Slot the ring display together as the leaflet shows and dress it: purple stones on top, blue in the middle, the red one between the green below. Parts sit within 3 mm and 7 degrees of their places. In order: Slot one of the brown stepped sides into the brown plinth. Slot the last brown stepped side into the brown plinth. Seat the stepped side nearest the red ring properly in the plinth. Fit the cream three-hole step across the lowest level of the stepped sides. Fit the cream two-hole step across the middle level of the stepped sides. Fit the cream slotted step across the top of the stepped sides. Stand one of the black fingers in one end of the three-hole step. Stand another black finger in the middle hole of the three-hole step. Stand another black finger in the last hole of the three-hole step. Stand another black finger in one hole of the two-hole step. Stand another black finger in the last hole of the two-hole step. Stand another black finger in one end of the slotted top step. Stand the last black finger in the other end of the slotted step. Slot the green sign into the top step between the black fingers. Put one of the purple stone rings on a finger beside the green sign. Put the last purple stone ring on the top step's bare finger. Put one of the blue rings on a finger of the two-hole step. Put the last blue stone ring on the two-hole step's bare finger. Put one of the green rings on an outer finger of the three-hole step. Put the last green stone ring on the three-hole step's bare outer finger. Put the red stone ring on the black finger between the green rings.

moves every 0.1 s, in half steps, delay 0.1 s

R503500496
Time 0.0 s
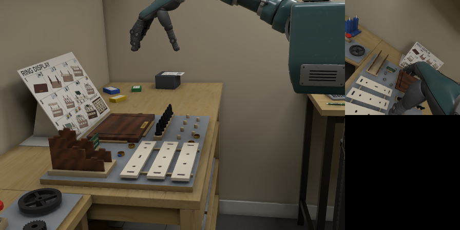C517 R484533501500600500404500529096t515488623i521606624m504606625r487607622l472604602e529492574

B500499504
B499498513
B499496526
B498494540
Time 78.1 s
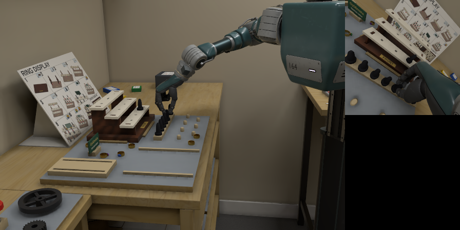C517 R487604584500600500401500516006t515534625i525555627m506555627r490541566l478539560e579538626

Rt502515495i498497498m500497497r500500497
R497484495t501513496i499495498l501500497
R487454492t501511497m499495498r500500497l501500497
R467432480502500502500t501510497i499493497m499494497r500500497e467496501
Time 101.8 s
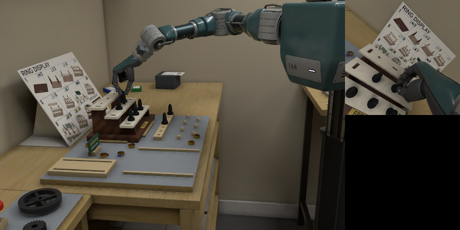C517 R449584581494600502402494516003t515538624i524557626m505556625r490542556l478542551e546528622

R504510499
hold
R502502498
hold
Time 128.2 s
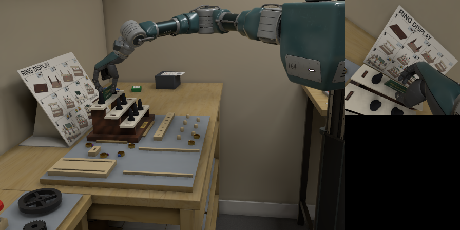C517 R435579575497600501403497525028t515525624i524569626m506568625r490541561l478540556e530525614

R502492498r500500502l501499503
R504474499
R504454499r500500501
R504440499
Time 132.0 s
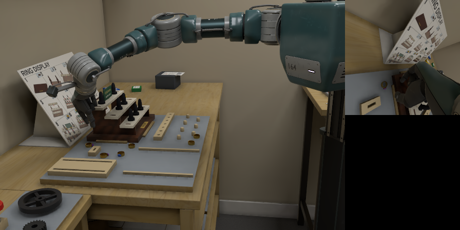C517 R427596532523596516443500582013t515526624i516566625m506544573r490540565l478539559e492529557

R504540499t500496501r500500501l500500501
R502522498
Rt500499500
hold
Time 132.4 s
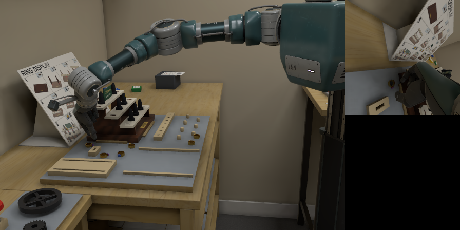C517 R427605532523596515444500583016t515525624i515568625m506544574r490540566l479539559e492533555

hold
R491512503
R483526503
R486534502
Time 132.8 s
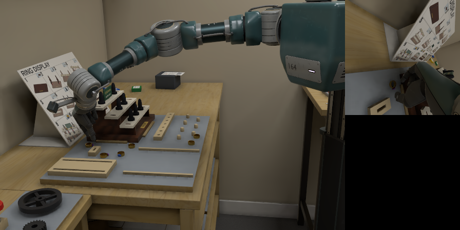C517 R425607533523596515443500583016t515525624i515568625m506544574r490540566l478539559e492534554

R494530499
R502518500
hold
R504498501
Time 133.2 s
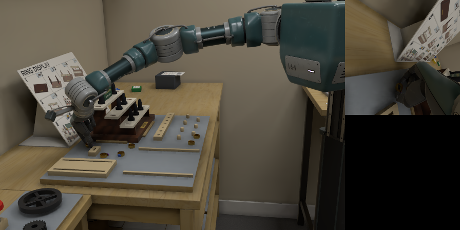C517 R423613533523596515443500582016t515525624i515568625m506544574r490540566l478539559e492538550

hold
hold
Rt500505500i500495500
hold
Ri500495500
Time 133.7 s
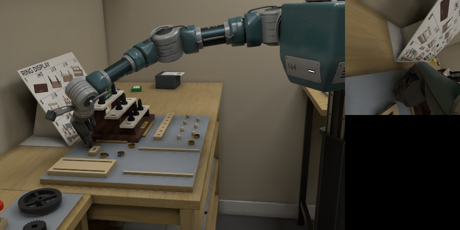C517 R423612533523596515443500583013t515527624i515567626m506544574r490540566l478539559e492538550

Rt500504500i501494500
Rt500504500i501494500
Rt500501500i500497499
Rt500504499i500494498m500500498r500500498l501500498
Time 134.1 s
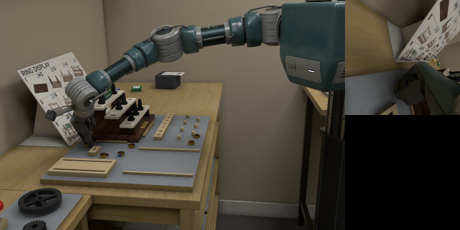C517 R423612533523596515444500583009t515530625i515563626m506544574r490540566l478539559e492538550

Rm500500497r500500497
R504480499t501506499i501494499m500500497r500500497l501500497
R504448501m500500497r500500497
R503416505500502500500m500500497l500501498
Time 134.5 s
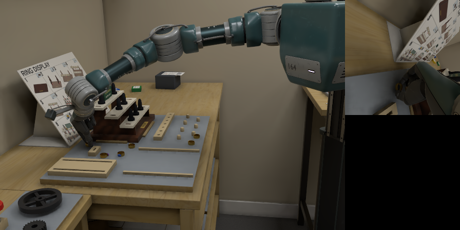C517 R424610533523596515443500582009t515529625i515562626m506544571r490540563l479539557e492537551

R506396511r500501498
R509388518500502500500
R510386526
R514392537
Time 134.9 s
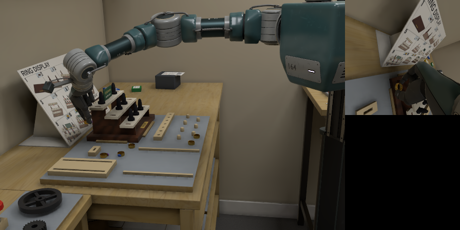C517 R424590536522596515444500583009t516529625i515562626m506544569r490541561l479540555e492527557

R518400548
R523414565500502500500
R529434580
R529464582
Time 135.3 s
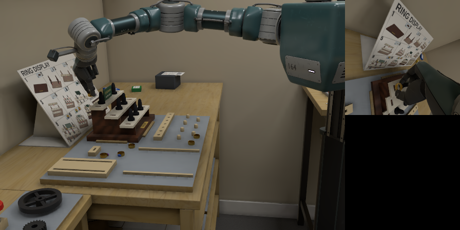C517 R428571546522596515445500583009t516529625i515562626m506544569r490541561l479540555e496517569

R525500567500502498500
R517516541
R509514516
hold
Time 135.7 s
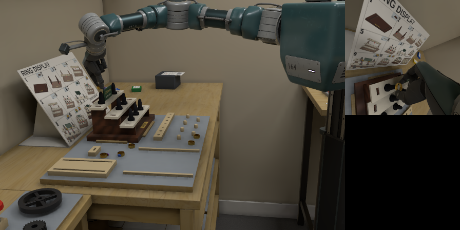C517 R432571559523596514446501584009t516529625i515562626m506544569r490541561l479540555e501516581

hold
hold
R502504502
R501512504498500500500
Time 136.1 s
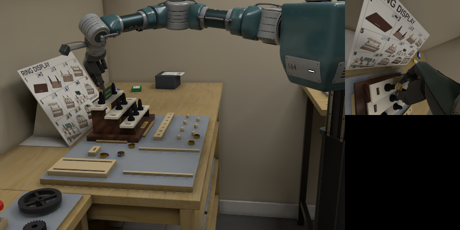C517 R432571559523596514446501584009t516529625i515562626m506544569r490541561l479540555e501517581

R504524503
R504530501
R504534499
R502534498
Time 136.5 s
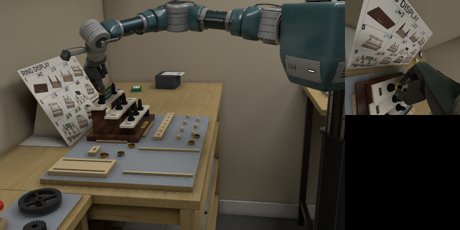C517 R432576559524596514446502584009t516529625i515562626m506544569r490541561l479540555e501518582

R502526498
R502518498
R504506499498500502500
hold
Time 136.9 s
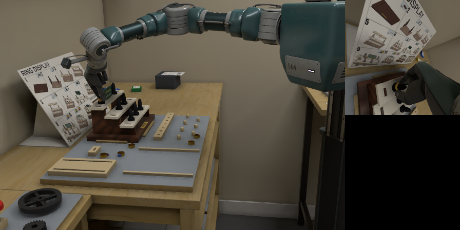C517 R432581559524596514446501584009t516529625i515562626m506544569r490541561l479540555e501521581

hold
hold
Rt500504499i500496499
Rt500501500i500499500
